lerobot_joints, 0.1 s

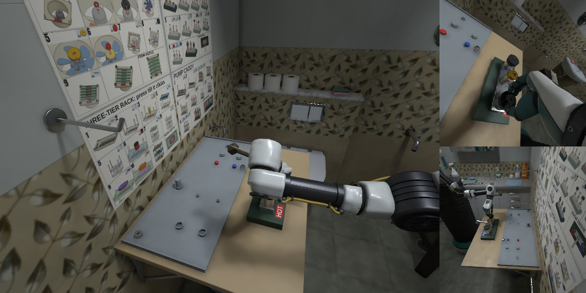R joints 33 17 62 -21 -107 105, 460 -479 130, 1 0 -100, -49 -87 0, 29, tips 14 25 124, 23 68 125, 6 69 125, -10 41 61, -22 40 55. Torso joints 412. Base. Camera 560 57 638, 9 -83 -55, -100 -8 -3
{"j1.pos": 32.6, "j2.pos": 17.1, "j3.pos": 62.1, "j4.pos": -21.5, "j5.pos": -106.6, "j6.pos": 104.5, "grip.pos": 30, "thumb_x.pos": 14.0, "thumb_y.pos": 25.2, "thumb_z.pos": 124.2, "index_x.pos": 23.5, "index_y.pos": 68.1, "index_z.pos": 125.4, "middle_x.pos": 6.0, "middle_y.pos": 69.2, "middle_z.pos": 125.0, "ring_x.pos": -9.6, "ring_y.pos": 41.1, "ring_z.pos": 60.9, "little_x.pos": -21.7, "little_y.pos": 39.6, "little_z.pos": 55.1, "t1.pos": 411.6, "forward.pos": 0.0, "left.pos": 0.0, "turn_left.pos": 0.0}

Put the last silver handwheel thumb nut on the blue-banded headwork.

{"j1.pos": 29.4, "j2.pos": 17.6, "j3.pos": 67.8, "j4.pos": -21.6, "j5.pos": -104.7, "j6.pos": 97.5, "grip.pos": 28, "thumb_x.pos": 14.6, "thumb_y.pos": 25.6, "thumb_z.pos": 124.3, "index_x.pos": 23.5, "index_y.pos": 67.1, "index_z.pos": 125.4, "middle_x.pos": 6.0, "middle_y.pos": 68.0, "middle_z.pos": 125.8, "ring_x.pos": -9.7, "ring_y.pos": 40.1, "ring_z.pos": 65.9, "little_x.pos": -20.8, "little_y.pos": 39.5, "little_z.pos": 55.8, "t1.pos": 411.6, "forward.pos": 0.0, "left.pos": 0.0, "turn_left.pos": 0.0}
